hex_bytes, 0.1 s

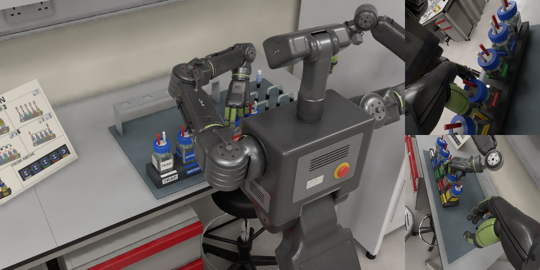R 368 754 1323, -1 100 0, -97 -1 26, 24, tips 15 27 124, 24 66 125, 6 66 126, -10 40 66, -22 39 60. L 85 895 1267, 0 100 0, 22 0 98, 48, tips 15 -15 125, 24 -78 125, 6 -77 125, -10 -43 56, -22 -42 51. Base. Camera 1038, -1 60 80, 100 2 0

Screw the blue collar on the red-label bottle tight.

800800800800800800BFE8008008008008008008008008008008008008008008007EE800800800800800A82800800800800800800800800800800800800800800800800800800
